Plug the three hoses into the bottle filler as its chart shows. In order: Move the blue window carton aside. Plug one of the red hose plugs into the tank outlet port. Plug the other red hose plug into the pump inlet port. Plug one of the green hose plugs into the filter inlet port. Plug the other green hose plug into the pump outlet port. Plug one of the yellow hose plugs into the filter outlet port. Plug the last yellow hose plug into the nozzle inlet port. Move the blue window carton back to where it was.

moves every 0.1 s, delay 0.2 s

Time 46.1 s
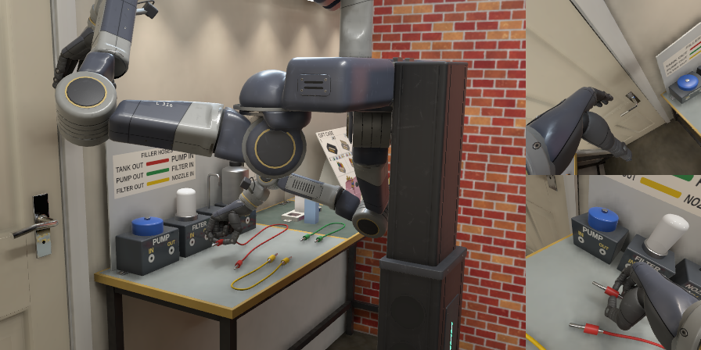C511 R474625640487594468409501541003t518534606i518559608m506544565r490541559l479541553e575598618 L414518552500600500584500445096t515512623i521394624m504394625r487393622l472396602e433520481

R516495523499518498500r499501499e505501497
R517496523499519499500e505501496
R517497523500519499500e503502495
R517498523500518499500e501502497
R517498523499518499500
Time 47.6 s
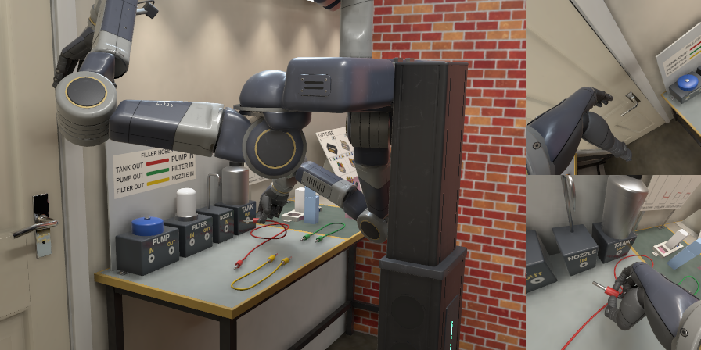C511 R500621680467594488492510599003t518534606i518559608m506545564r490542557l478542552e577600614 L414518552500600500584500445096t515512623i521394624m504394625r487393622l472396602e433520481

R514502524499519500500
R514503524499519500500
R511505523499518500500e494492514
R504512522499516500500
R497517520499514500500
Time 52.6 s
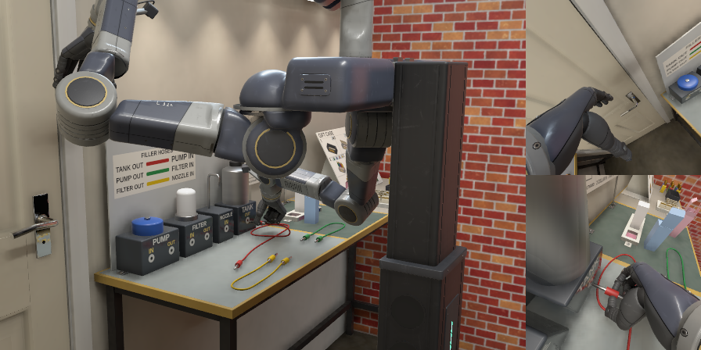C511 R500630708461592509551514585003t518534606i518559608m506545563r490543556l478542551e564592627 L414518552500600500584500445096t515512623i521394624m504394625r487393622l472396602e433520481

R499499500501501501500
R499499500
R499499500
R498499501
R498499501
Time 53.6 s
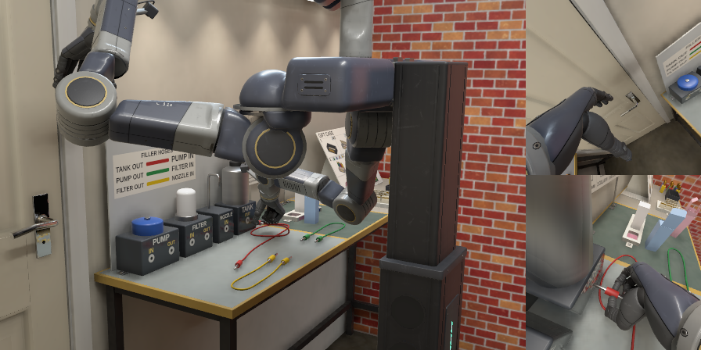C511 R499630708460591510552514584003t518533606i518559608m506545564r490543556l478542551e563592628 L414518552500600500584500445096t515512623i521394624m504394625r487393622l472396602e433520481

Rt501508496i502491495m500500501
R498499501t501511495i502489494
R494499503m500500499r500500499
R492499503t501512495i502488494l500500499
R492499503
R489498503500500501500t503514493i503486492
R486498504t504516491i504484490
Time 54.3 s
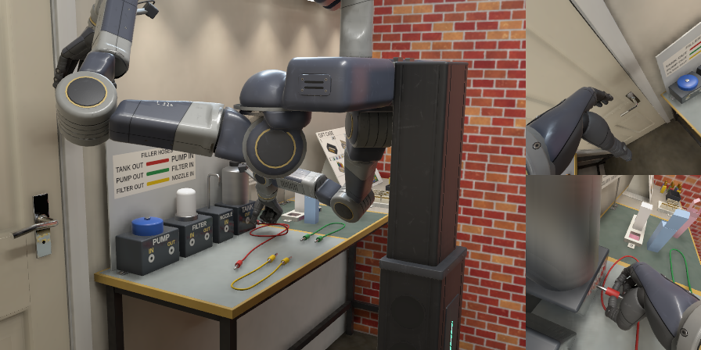C511 R497631710461591510553514584002t517534606i518558607m506545563r490543557l478542552e562590629 L415518552500600500584500445096t515512623i521394624m504394625r487393622l472396602e433520481

R485499504t504519489i504481488
R485498502t504520488i504479486
R484497502t505522487i505478485
R482497503t505523486i505477484
R481497504
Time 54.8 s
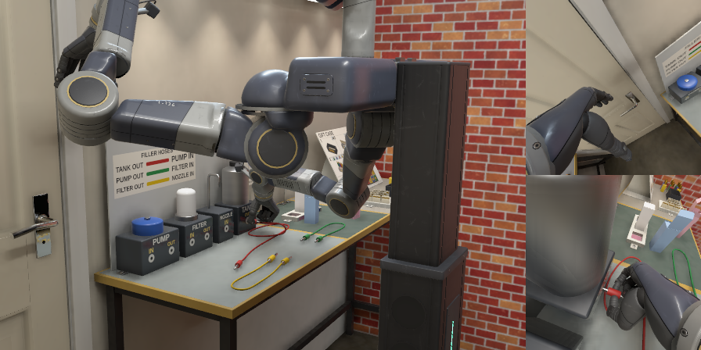C511 R494631711461591510554515583001t515536604i518558607m506545563r490543556l478542551e558588631 L415518552500600500584500445096t515512623i521394624m504394625r487393622l472396602e433521481

R485499504
R488498501
R489498501
R496499499
R503499497e510503499
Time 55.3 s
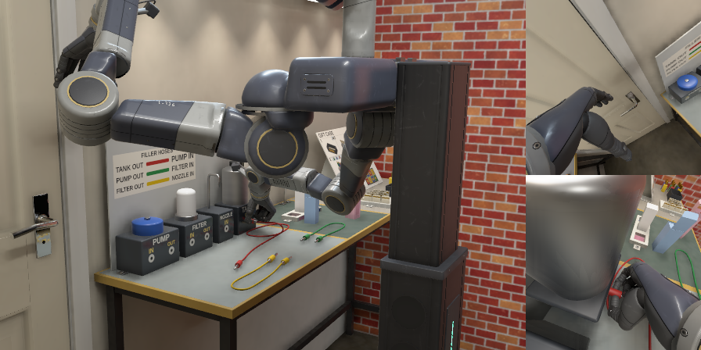C511 R492630713460591510554515583000t514537604i518559607m506545563r490543556l478542551e556587633 L415518552500600500584500445096t515512623i521394624m504394625r487393622l472396602e433521481

R503499496
hold
R500499497
hold
Rt504517490i504481488
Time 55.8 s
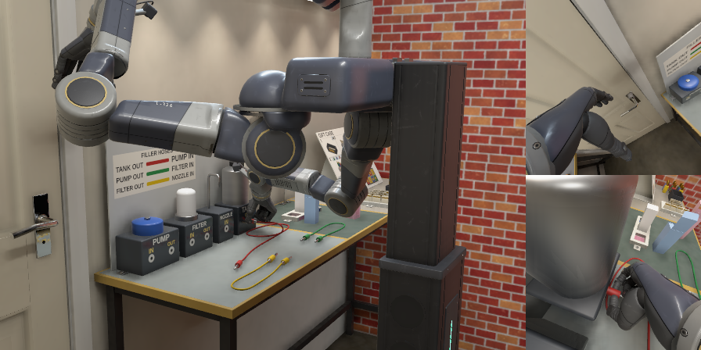C511 R492630712460591510553514584000t516536604i519559607m506545563r490543556l478542551e558588632 L414518552500600500584500446096t515512623i521394624m504394625r487393622l472396602e433521481

R499500498t501506497i501493497
R499500499t500499500i500501500
R500500499t500498500i500502500
R501500499t500496501i500502499
R503496498t500495501i500503499
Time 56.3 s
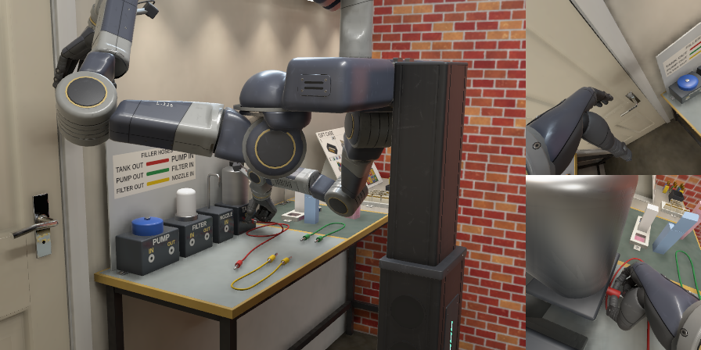C511 R492630712460591510552514584002t516535605i518560608m506545563r490543556l478542551e558587632 L415518552500600500584500445096t515512623i521394624m504394625r487393622l472396602e433520481

R505491498t500490501i499510500m500499505r500499502l500499504
R509483497t500491502i498510500m500498507r500498506l500499503
R512478495t501494500i499506500m500499509r500499505l501498506
R512477489500497500500t501498500m500500506l500499503
R510479483500493500500i500499500m500501504r500500502l500500503
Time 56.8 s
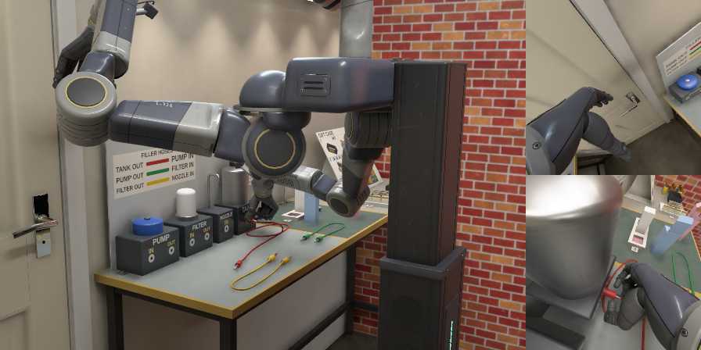C511 R494627712460591510552514584016t516525606i517570608m506543567r490541559l478541554e560588632 L414518552500600500584500445096t515512623i521394624m504394625r487393622l472396602e433521481

R507484479500488499500r500500502l500500502
R504490477501484499500r500500502
R502493477501483499500m500500501r500500502e516507490
R501495477501482499500r500500502l501500501e515506491
R500496476501482499500e512507490
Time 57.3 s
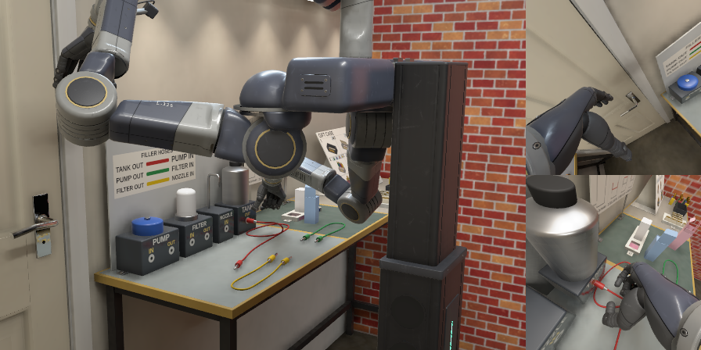C511 R499617702459591503538513592019t517523606i517570607m506544574r490541563l478540558e568592628 L414518552500600500584500445096t515512623i521394624m504394625r487393622l472396602e433521481

R499497475501482500500r500499501e510507489
R498498476501482500500r500499501e510506489
R498499476501482500500e509505490
R498499476501483500500
R498500476501483500500
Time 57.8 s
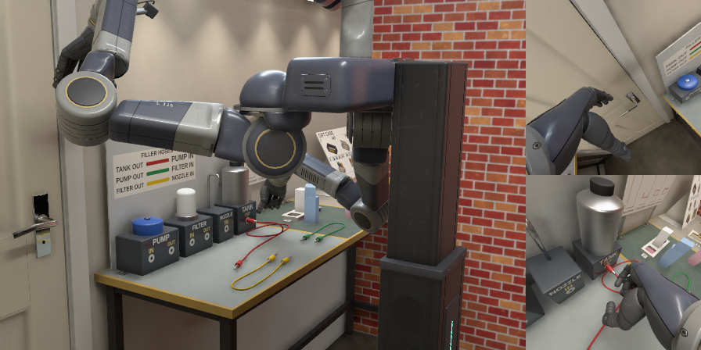C511 R498616689462592492504511599019t517523606i517570607m506544574r490540566l479540559e575596621 L414518552500600500584500445096t515512623i521394624m504394625r487393622l472396602e433520481

R498500476501482500500
R497501475501482500500
R497501476502482500500
R497501476501482500500
R497501476501483500500e506500497
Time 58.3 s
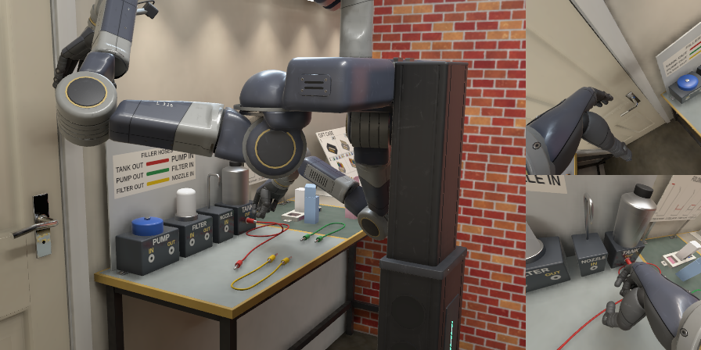C511 R497616675467592482471508595019t517523606i517570607m506544574r490540566l479540559e579599615 L414518552500600500584500445096t515512623i521394624m504394625r487393622l472396602e433521481

R497502476501483500500
R497502476501482500500
R497502475501482501500
R497502476501482501500
R496503476501482501500
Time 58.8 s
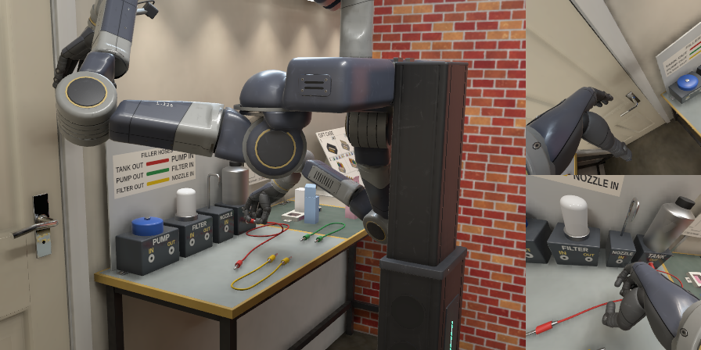C511 R495617662475593474440506580019t517523606i517570607m506544574r490540566l479540559e581600612 L414518552500600500584500445096t515512623i521394624m504394625r487393622l472396602e433521481

R496504476501483501500
R497504476501483501500
R497504476501482501500e503498502
R497505476501482501500
R497506477501483501500
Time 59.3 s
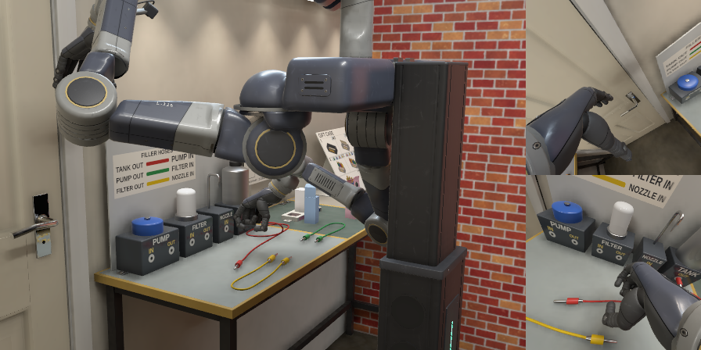C511 R493619649483593469417503556019t517523606i517570607m506544574r490540566l479540559e582601609 L414518552500600500584500445096t515512623i521394624m504394625r487393622l472396602e433521481

R496507476501483501500
R496509477501482501500
R497512479500483501500
R499516483500489501500
R499517487500495500500
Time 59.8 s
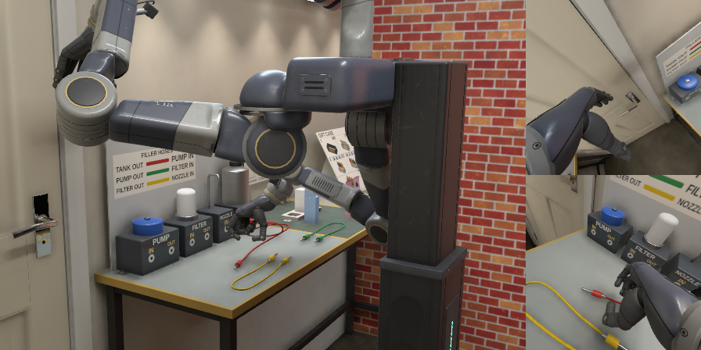C511 R490623636492594467403501524019t517523606i517570607m506544574r490540566l479540559e582601609 L414518552500600500584500445096t515512623i521394624m504394625r487393622l472396602e433521481

R500511493
hold
hold
hold
R495505501t500502500i500498500
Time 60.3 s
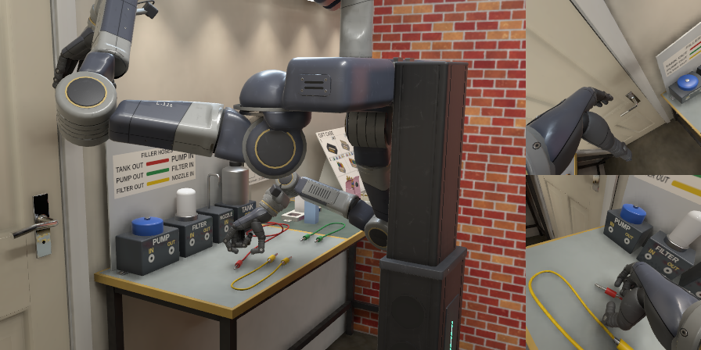C511 R490630630496594466401500514019t517523606i517570607m506544574r490540566l479540559e581603606 L414518552500600500584500445096t515512623i521394624m504394625r487393622l472396602e433520481

R490511502500501501500t501511497i502490496m500500498r500500498l500500499
R491514502t500503499i500497499m500500499r500501500l500500501e497500503
R496516501501501500500t501511497i502490496m500500498r500500498l500500499e499501500
R499514500t500497502i499503503m500500501r500500501l500499501
R501511499t500502500i500495500m499500500r500500499l500500499
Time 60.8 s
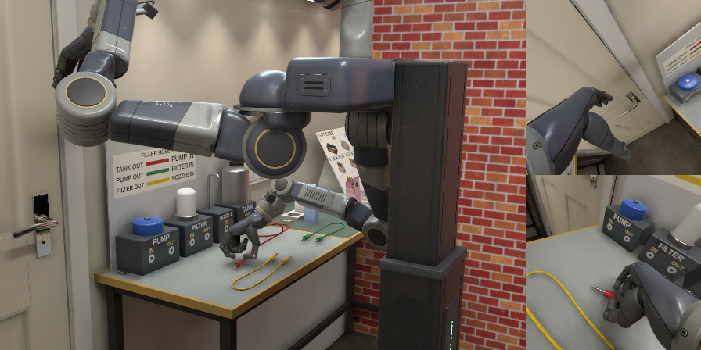C511 R486635631495594466401500514010t517529605i518565605m506544573r490540565l479540559e580602608 L414518552500600500584500445096t515512623i521394624m504394625r487393622l472396602e433521481

Rt500495502i499505503m500500502r500500501l500500501
R501501500r500500501
Rt499496502
Rt499496502
Rt500502501i500497500
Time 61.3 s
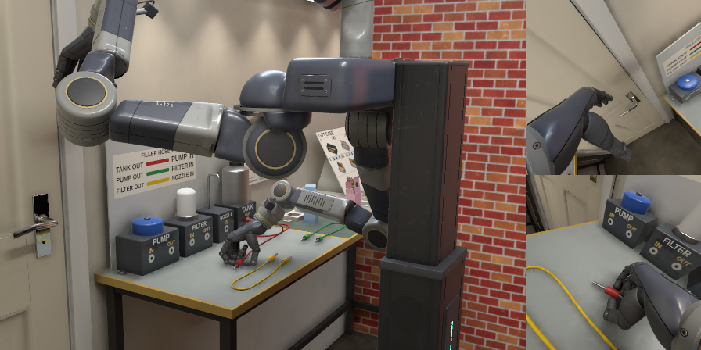C511 R486639631495594466401500515010t518529605i518565607m506543574r490540566l478539559e579603606 L414518552500600500584500445096t515512623i521394624m504394625r487393622l472396602e433521481

Rt500503501i500495500
R501500500
Rt500503500i501495500
Rt500503500i501495500
Ri501495500
Rt500499499i500499499
